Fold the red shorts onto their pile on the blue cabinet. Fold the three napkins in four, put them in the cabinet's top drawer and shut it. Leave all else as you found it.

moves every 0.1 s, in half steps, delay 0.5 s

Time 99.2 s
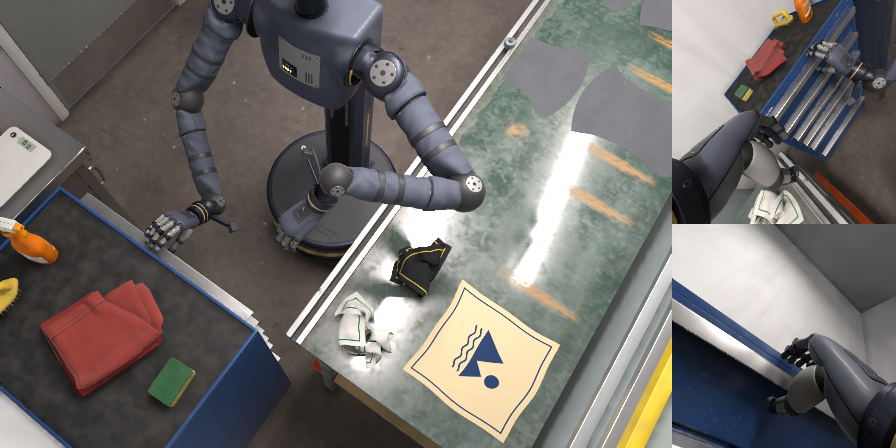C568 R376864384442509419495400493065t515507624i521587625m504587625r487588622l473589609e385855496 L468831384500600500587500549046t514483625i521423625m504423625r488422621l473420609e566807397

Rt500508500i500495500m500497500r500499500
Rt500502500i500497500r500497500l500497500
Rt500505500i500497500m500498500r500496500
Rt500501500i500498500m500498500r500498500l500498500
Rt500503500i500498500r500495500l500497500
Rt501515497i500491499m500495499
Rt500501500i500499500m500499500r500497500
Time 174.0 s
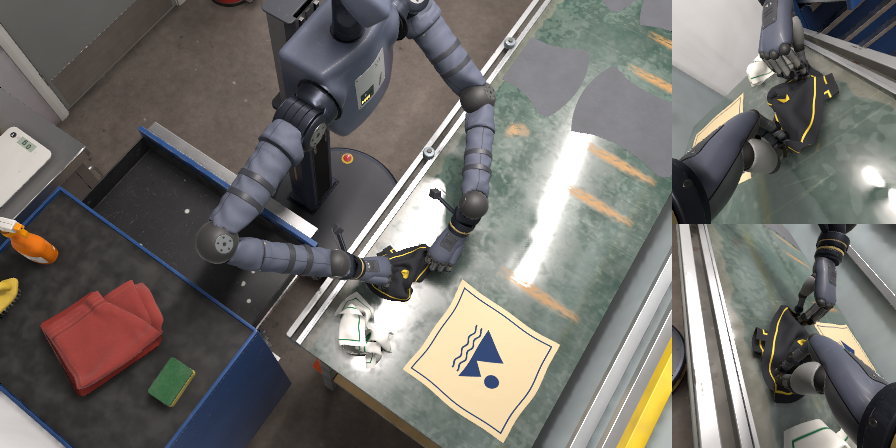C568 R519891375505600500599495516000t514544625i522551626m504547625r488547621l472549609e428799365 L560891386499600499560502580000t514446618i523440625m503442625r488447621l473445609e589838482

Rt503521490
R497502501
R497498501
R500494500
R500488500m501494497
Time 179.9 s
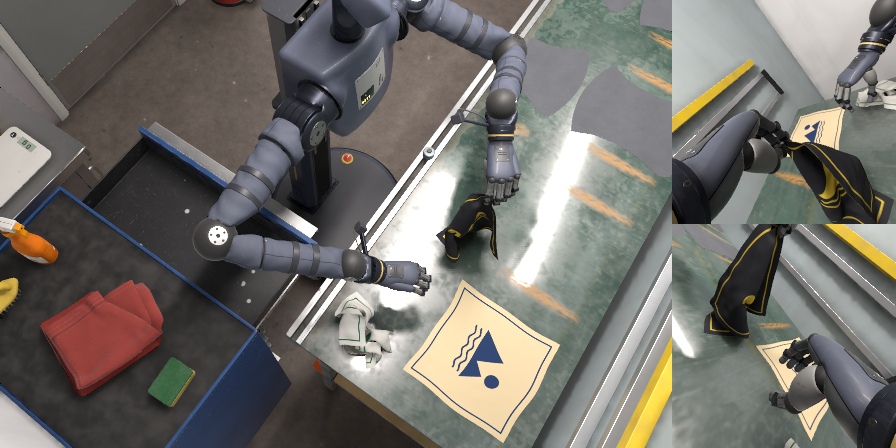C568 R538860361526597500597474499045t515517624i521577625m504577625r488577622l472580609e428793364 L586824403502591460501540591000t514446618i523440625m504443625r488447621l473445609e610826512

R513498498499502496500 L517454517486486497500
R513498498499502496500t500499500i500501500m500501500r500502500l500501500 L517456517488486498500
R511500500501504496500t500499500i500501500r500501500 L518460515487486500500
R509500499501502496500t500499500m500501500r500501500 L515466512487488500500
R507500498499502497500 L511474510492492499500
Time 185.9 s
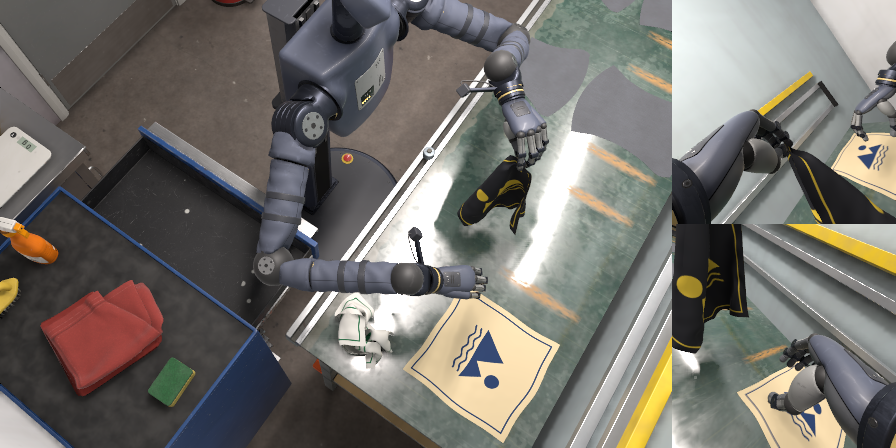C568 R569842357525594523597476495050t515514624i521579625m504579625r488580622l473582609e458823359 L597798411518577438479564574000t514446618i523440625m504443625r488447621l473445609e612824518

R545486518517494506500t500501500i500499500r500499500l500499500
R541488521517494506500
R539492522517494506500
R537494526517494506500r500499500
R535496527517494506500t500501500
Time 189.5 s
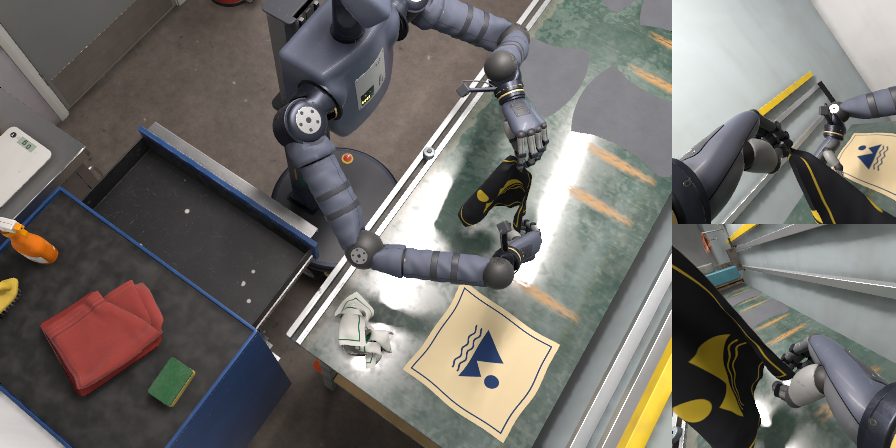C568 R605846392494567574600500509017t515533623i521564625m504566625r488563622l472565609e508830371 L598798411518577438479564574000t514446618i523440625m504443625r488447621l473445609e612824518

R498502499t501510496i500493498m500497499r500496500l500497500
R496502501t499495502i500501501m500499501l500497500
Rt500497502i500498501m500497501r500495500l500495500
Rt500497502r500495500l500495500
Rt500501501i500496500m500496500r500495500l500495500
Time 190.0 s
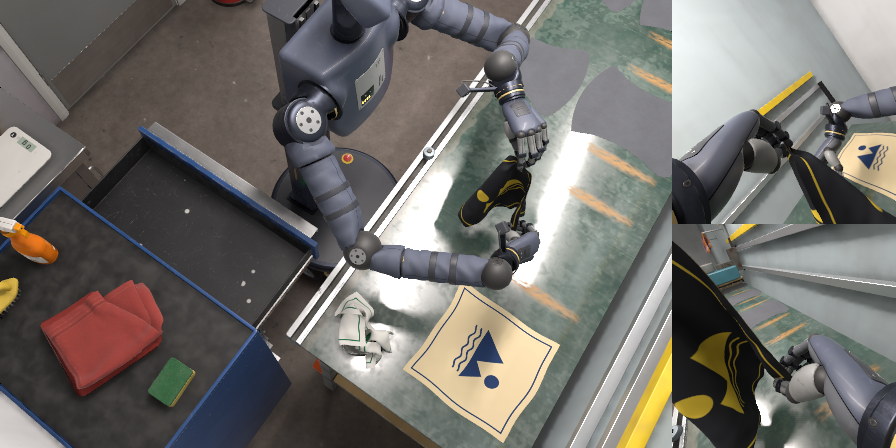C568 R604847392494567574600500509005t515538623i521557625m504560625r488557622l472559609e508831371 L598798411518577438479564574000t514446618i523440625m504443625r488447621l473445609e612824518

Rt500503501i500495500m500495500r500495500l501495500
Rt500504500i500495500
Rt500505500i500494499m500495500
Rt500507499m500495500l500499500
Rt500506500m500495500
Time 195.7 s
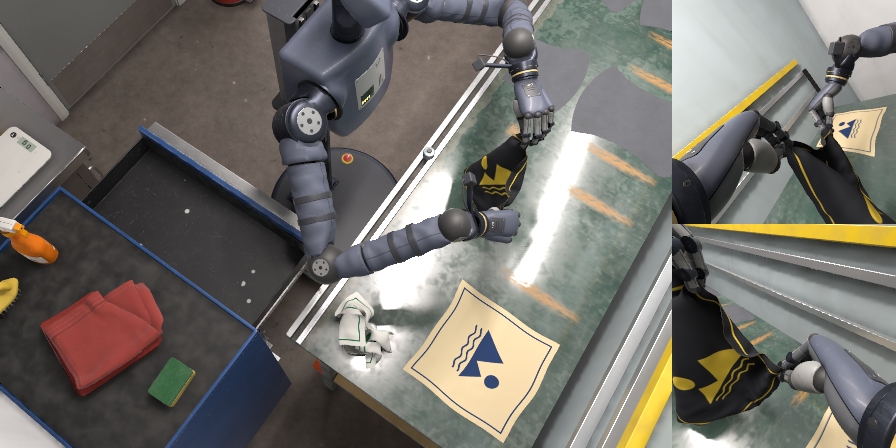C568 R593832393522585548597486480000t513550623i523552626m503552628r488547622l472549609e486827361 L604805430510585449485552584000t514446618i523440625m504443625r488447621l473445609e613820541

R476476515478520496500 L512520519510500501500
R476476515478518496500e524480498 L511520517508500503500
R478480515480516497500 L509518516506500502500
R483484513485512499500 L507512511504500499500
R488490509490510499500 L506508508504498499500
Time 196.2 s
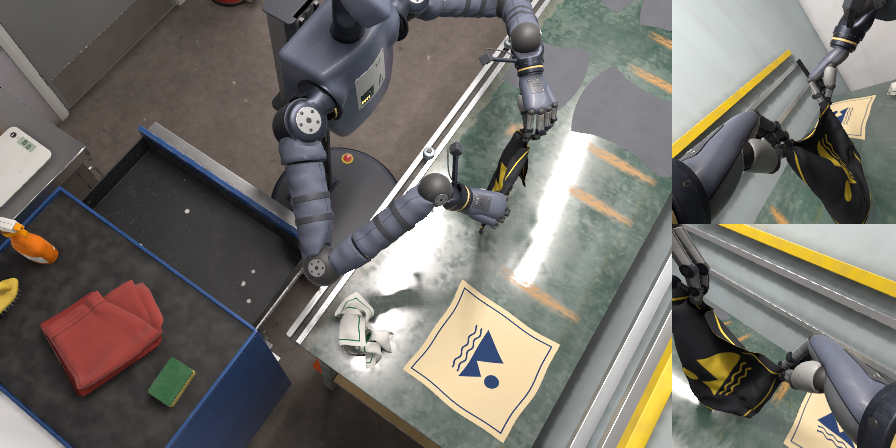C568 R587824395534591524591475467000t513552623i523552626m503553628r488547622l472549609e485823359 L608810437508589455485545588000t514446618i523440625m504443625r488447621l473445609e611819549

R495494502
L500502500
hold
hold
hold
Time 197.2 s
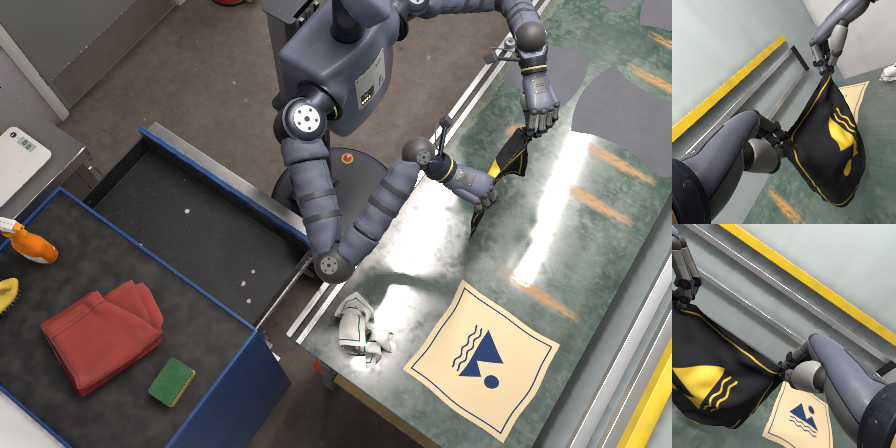C568 R580817399540592496582462457000t513552622i523552626m503553628r488547622l472549609e491819359 L612816443507593463484537591000t514446618i523440625m504443625r488447621l473445609e610818554

hold
hold
hold
hold
hold
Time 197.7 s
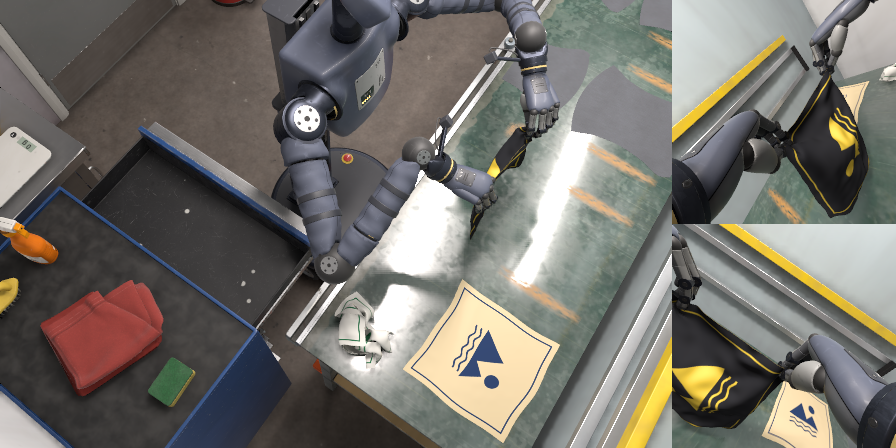C568 R580817399540592496582463457000t513552622i523552626m503553628r488547622l472549609e491819359 L612816443507593463484537591000t514446618i523440625m504443625r488447621l473445609e610818554

hold
hold
hold
hold
hold
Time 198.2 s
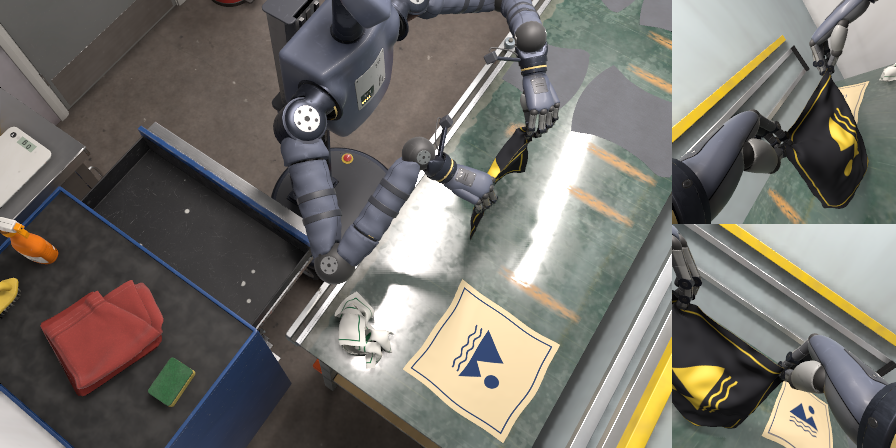C568 R580817399540592496582463457000t513552622i523552626m503553628r488547622l472549609e491819359 L612816443507593463484537591000t514446618i523440625m504443625r488447621l473445609e610818553

R505502498 L505500498500502500500
R511502493499500502500 L512500491500506500500
R519502488499500504500 L519502488502508501500
R525502483 L525504483502508501500
R529504478501502503500 L530504481502510501500
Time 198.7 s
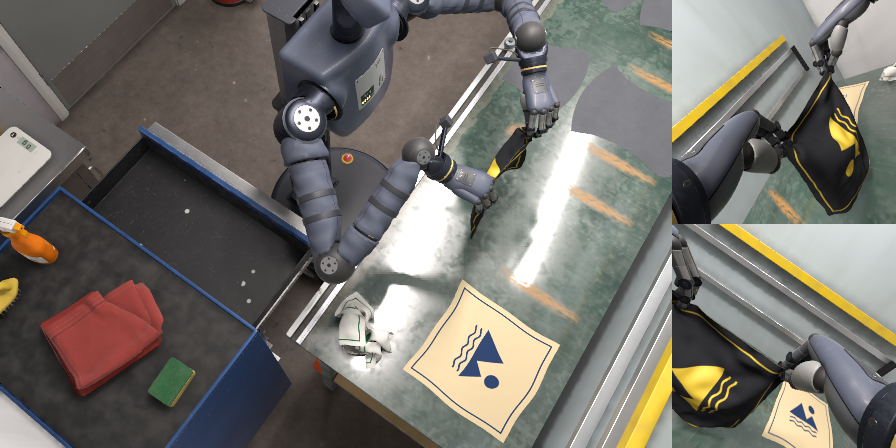C568 R580817399540592496582463457000t513552622i523552626m503553628r488547622l472549609e491819359 L612816443507593463484537591000t514446618i523440625m504443625r488447621l473445609e610818553

R530504476501502504500 L533504480504510499500
R531504477 L533504480504510499500
R531504477499500502500 L533504478503510499500
R531502477501500503500 L533502478503512499500
R531502477501500504500 L533504480504512499500
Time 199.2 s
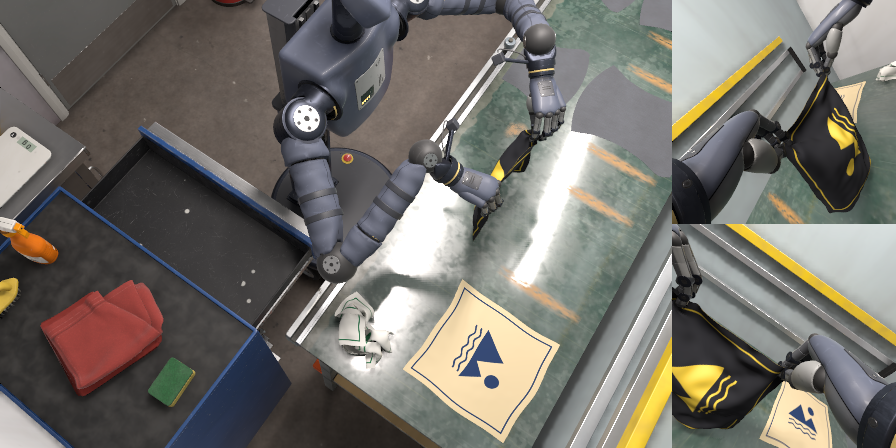C568 R584817396538592495583464457000t512552622i523552626m503553628r488547622l472549609e493819359 L615817440504593464489536592000t514446618i523440625m504443625r488447621l473445609e611818551

R531502477 L533504480504510499500
R531504477499502502500 L533504478502510501500
R531504477499502504500e518492504 L533504478503510499500
R531504477501502504500e516486502 L533504480503510499500
R531504477e516490503 L533504480503512499500
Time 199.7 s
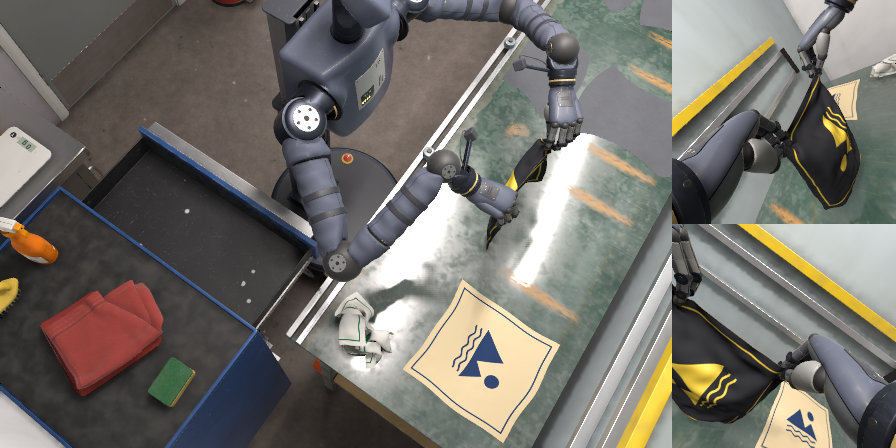C568 R592819390535594496584467457000t512552622i523552626m503553628r488547622l472549609e496819360 L624818435501594467499533594000t514446618i523440625m504443625r488447621l473445609e613818542

R531504479501500503500 L533504480504512499500
R531504477501500504500 L531502477504510499500m501512494
R530504476 L531502479503510499500
R528502480499500502500 L530504481503510499500
R526502481499502502500 L528504482502508501500
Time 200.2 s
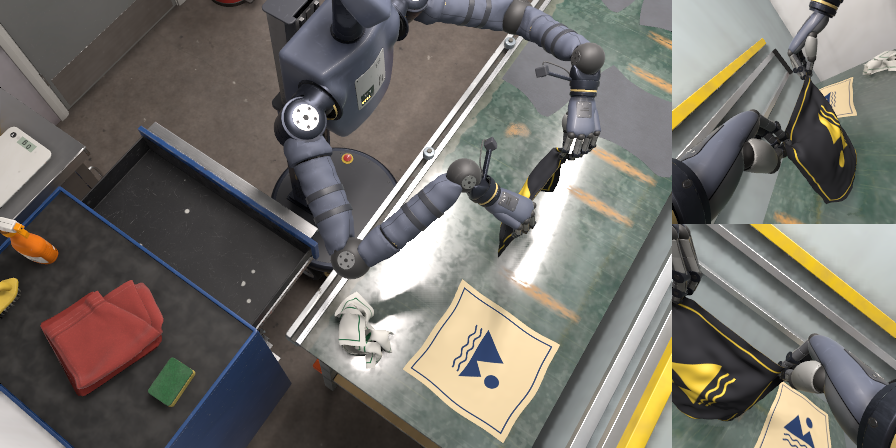C568 R601820384531595496585470456000t512552622i523552626m503553628r488547622l472549609e501816361 L633819429498595470509530595000t513446618i523440625m504443625r488447621l473445609e615817532

R520502486499502502500 L520502486502506501500
R514502490 L513502492503504499500
L508500496
hold
L500500500500500500500
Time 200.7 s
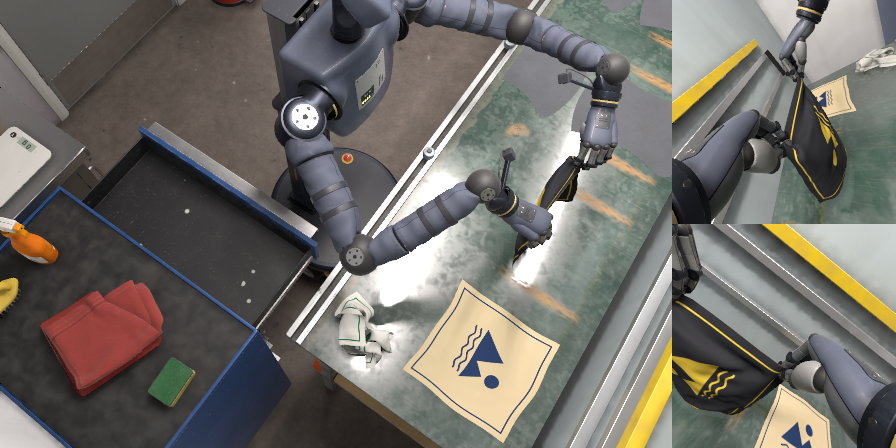C568 R608821378528596496585473456000t512552622i523552626m503553628r488547622l472549609e506815363 L641820424496596473518528594000t513446618i523440625m503443625r488447621l473445609e616813521

hold
hold
hold
hold
L499498502
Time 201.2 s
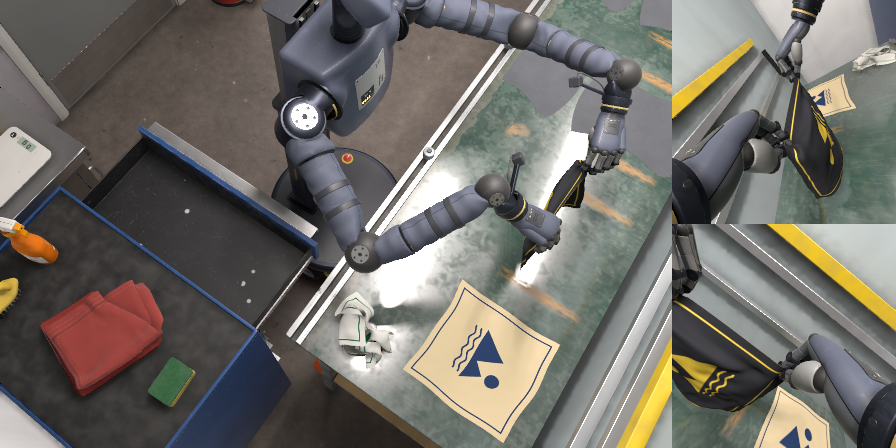C568 R613821375527596496586474455000t512552622i523552626m503553628r488547622l472549609e508814364 L646821421494597475522526594000t513446618i523440625m503443625r488447621l473445609e616811516

hold
hold
hold
hold
hold
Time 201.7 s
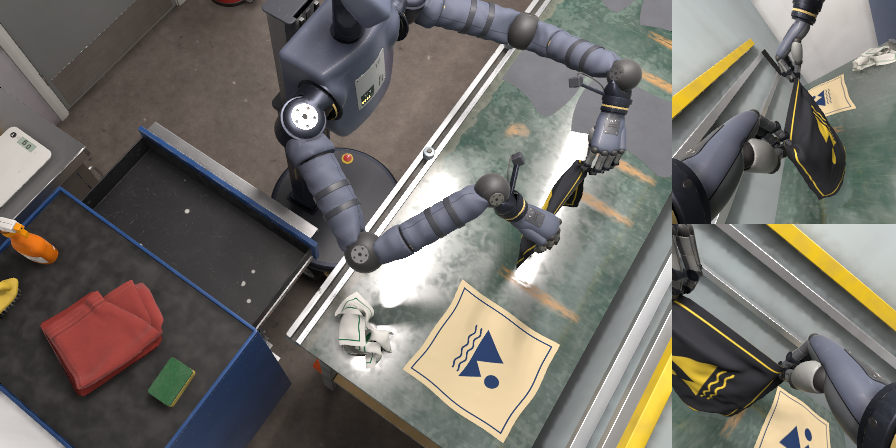C568 R612821375527596496585474455000t512552622i523552626m503553628r488547622l472549609e508814364 L646821421494597475522526594000t513446618i523440625m503443625r488447621l473445609e616811515

hold
hold
hold
hold
hold
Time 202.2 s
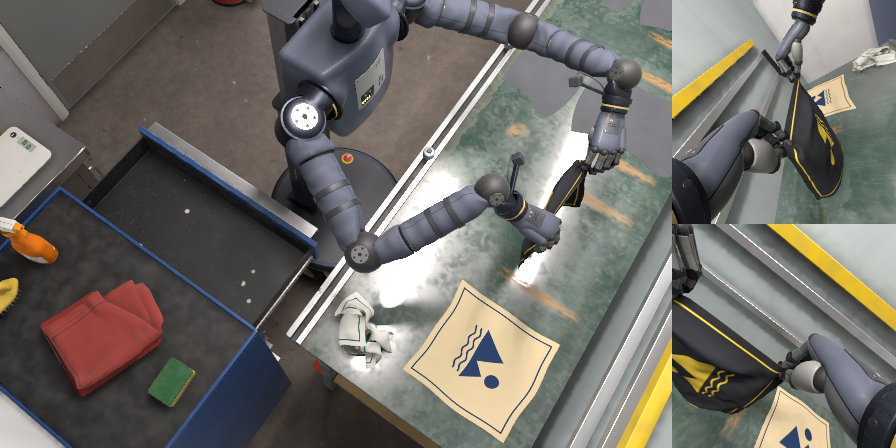C568 R612821375527596496585474455000t512552622i523552626m503553628r488547622l472549609e508814364 L646821421494597475522526594000t513446618i523440625m503443625r488447621l473445609e616811516

hold
hold
hold
hold
hold
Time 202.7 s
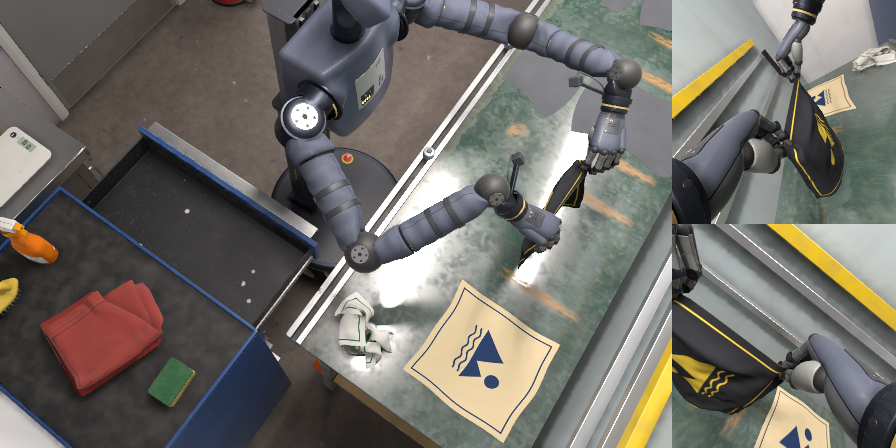C568 R612821375527596496585474455000t512552622i523552626m503553628r488547622l472549609e508814364 L646821421494597475522526594000t513446618i523440625m503443625r488447621l473445609e616811516

R500500500499500502500 L498500499499500496500
R501500498501500503500 L498502499500496489500
R501502498501500503500 L497504501501492485500
R500504500501500504500 L497504501500492481500
R500504500502500505500 L498504499500490477500e503500529
R503504499502500505500 L496506499501488473500
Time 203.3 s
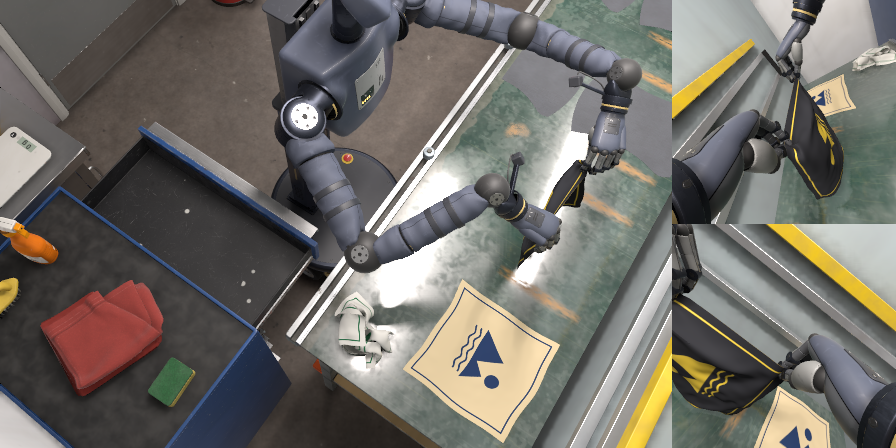C568 R612821375527596496585474455000t512552622i523552626m503553628r488547622l472549609e508814364 L646821421494597475522526594000t513446618i523440625m503443625r488447621l473445609e616811516

R503504499502500505500 L496504501501488473500
R501504498502500505500 L496504501501488473500
R501504498502500505500 L496506499499488472500
R501504498502502505500 L496508499499488472500
R501506498502502505500 L498508499501488473500
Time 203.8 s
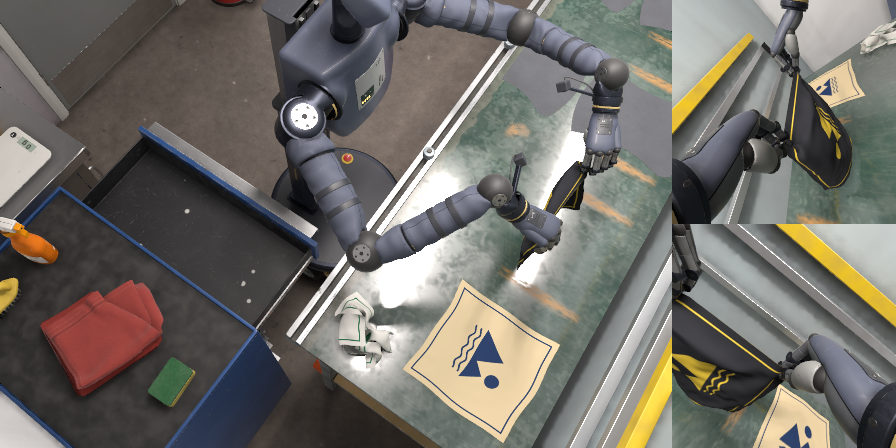C568 R613822375524597497586477455000t512552622i523552626m503553628r488547622l472549609e509814364 L646822421511596475520523595000t513446618i523440625m503443625r488447621l473445609e617812520

R501506498502500505500 L498506499501488473500
R501504498502500505500 L498506499499488472500
R501504498503500503500 L498508499499488472500
R501504498503500503500 L498508499501486473500
R501506498502500505500 L498508499501486473500
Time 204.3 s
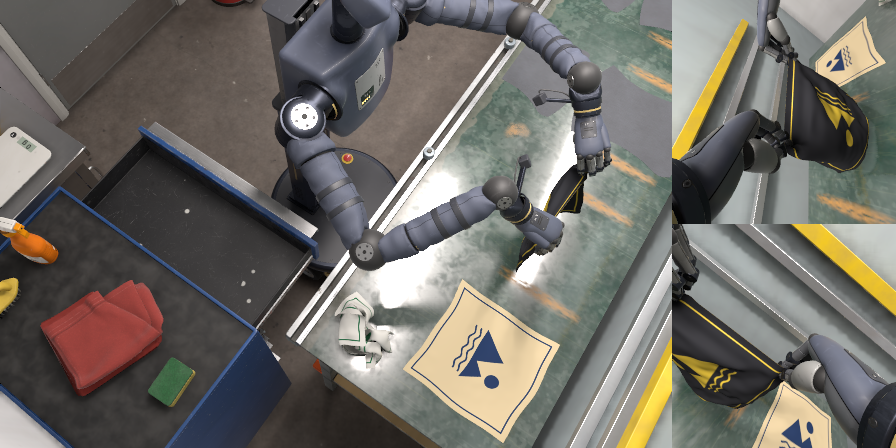C568 R613823375519598500587483454000t512553622i523552626m503553628r488547622l472549609e511813365 L646823421538590478514518597000t514446618i523440626m503443625r488447621l473445609e617813526

R501504496502500505500 L498508499500488475500i496525489
R501504496501500504500 L498508499502490477500
R499504497 L500506500502492482500r500501500
R498502499501500503500 L500502500500494487500l500501500
L502502501500496494500
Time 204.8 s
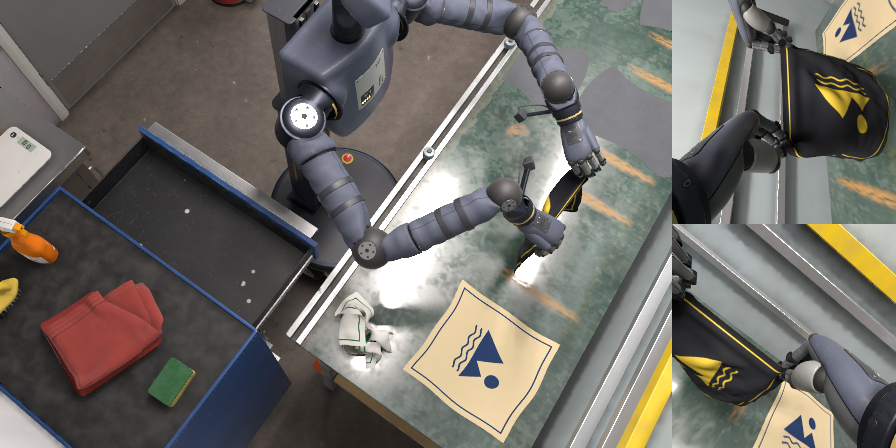C568 R613825375515599502588487454000t512553622i523552626m503553628r488547622l472549609e513813365 L646825420561577484507515599000t514445618i523439626m503443625r488447621l473445609e616816527

hold
R499500497 L501502503
hold
hold
hold
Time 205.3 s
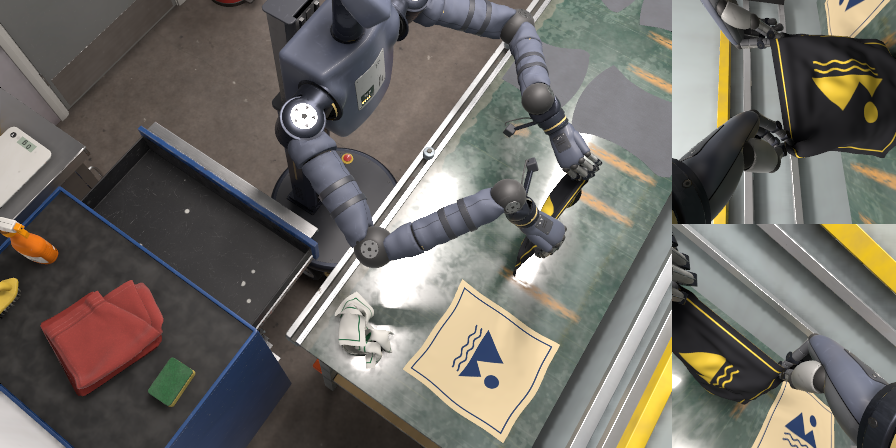C568 R614826375512599504588491454000t512553622i523552626m503553628r488547622l472549609e514812366 L646826420576564490501515599000t515444618i526440626m503443625r488448621l473445609e615819525

hold
hold
hold
hold
hold
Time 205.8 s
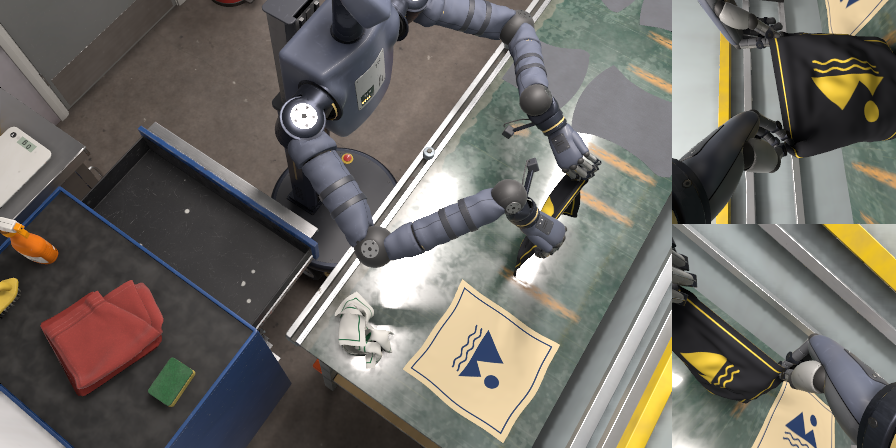C568 R614826375512599504589491454000t512553622i523552626m503553628r488547622l472549609e514812366 L646826420576564490501515599000t515444618i526440626m503443625r488448621l473446609e615819525

hold
hold
hold
hold
hold
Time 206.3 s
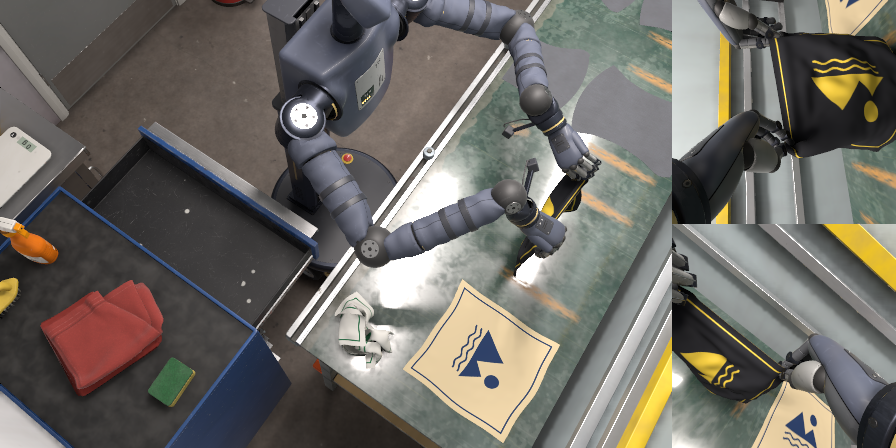C568 R614826375512599504589491454000t512553622i523552626m503553628r488547622l472549609e514812366 L646826420576564490501515599000t515444618i526440626m503443625r488448621l473446609e615819525

hold
hold
hold
hold
R496506501 L501506504
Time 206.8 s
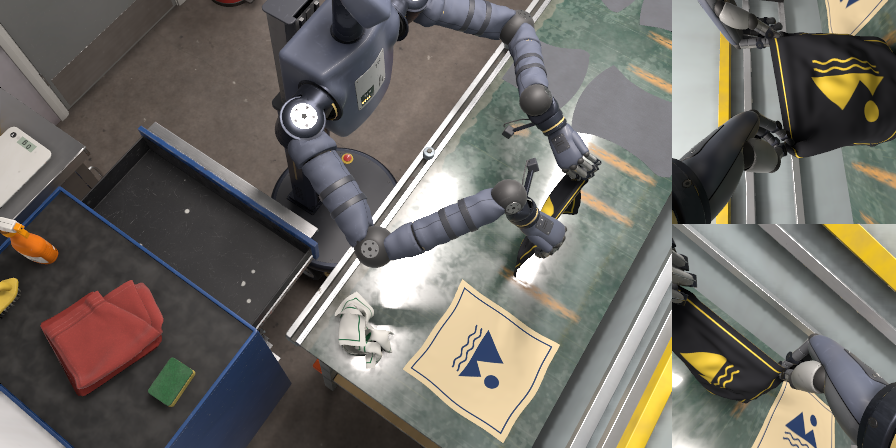C568 R614826375512599504589491454000t512553622i523552626m503553628r488547622l472549609e514812366 L646826420576564490501515599000t515444618i526440626m503443625r488448621l473446609e615819525

R493512502499502497500 L498514506
R490520505497502497500 L493522508501500503500
R485526507497500497500 L490526509
R481528510498500495500 L489528513501500504500
R479530512498500495500 L484530516501500504500
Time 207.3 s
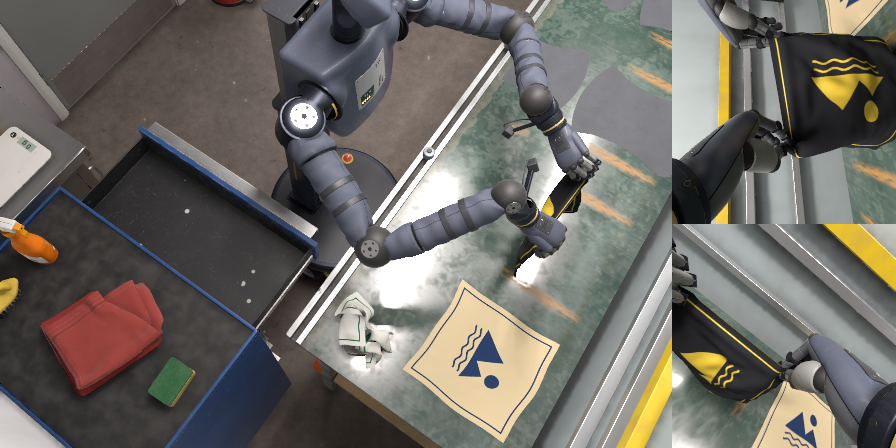C568 R614826375512599504589491454000t512553622i523552626m503553628r488547622l472549609e514812366 L646826420576564490501515599000t515444618i526440626m503443625r488448621l473446609e615819525

R477530511498500495500 L481530517501500504500
R476528513496500492500 L481530517502500507500
R475526517496500492500e468518493 L481526519502502507500
R473526516498500495500 L478526520502502507500
R471524517498500495500 L476524519500500506500
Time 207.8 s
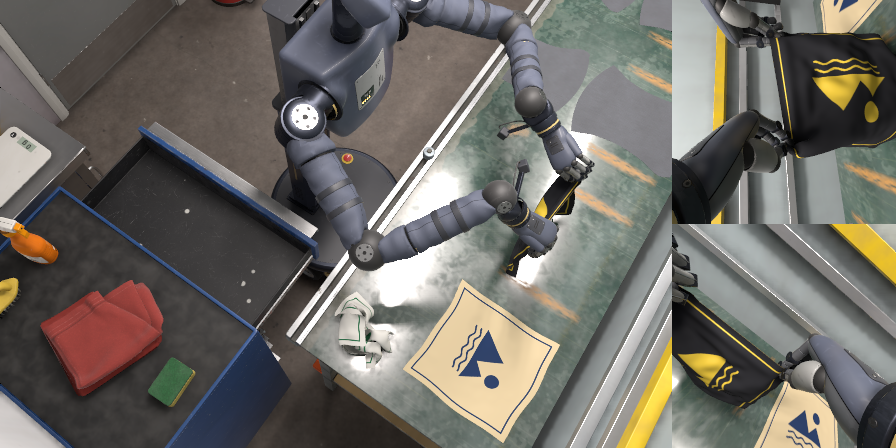C568 R611832377515599502588488454000t512553622i523552626m503553628r488547622l472549609e510817365 L643832422575565490501515599000t515444618i526440626m503443625r488448621l473446609e614822528

R471524517496500494500 L478524520500500506500
R472522520496502494500 L477524522502500505500
R470522519498502495500 L476524521502500507500
R470522519498500495500 L476522521502500507500
R471522517498500495500 L476522521502500507500
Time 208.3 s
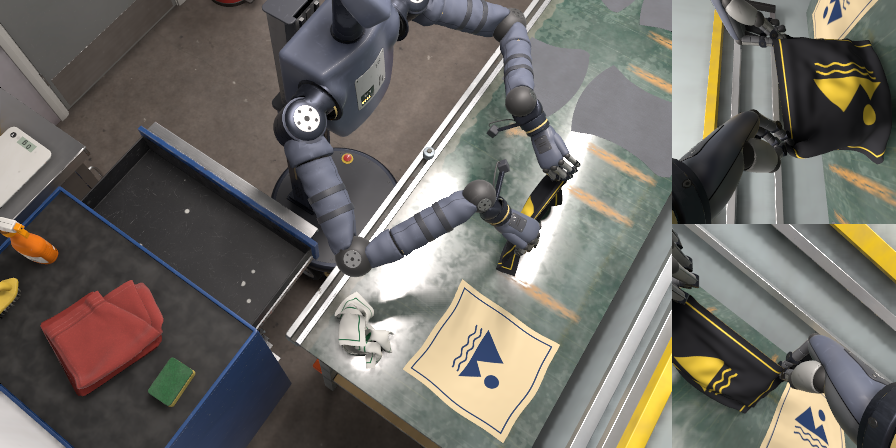C568 R606839380520598500587482455000t512553622i523552626m503553628r488547622l472549609e502822364 L638838426572568489501514599000t515444618i526440626m503443625r488448621l473446609e612826533

R472522520498500495500 L476522521
R472522520498500495500 L476522521501500504500
R471520517498500495500 L474520520501500504500
R471520517 L474520520501500504500e495502521
R470520519499500497500 L476520521501500504500
